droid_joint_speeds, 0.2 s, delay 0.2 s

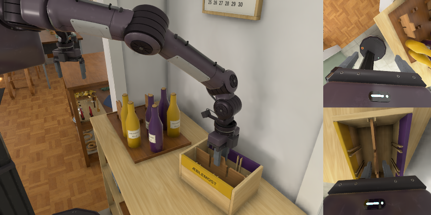R joints 74 61 -123 48 -48 23 6, 429 -605 116, -1 1 -100, 99 -14 -2, 30. L joints 129 19 -137 137 -43 6 -136, 305 108 303, 0 0 -100, 49 -87 0, 110. Torso joints 912. Base. Camera -168 -887 660, 65 60 -47, 67 -74 -3

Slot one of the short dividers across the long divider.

[0.08, 0.05, 0.00, 0.06, -0.07, -0.03, -0.03, 0.72, 0.00, 0.00, 0.00, 0.00, 0.00, 0.00, 0.00, 0.00, 0.000, 0.000, 0.000, 0.00]
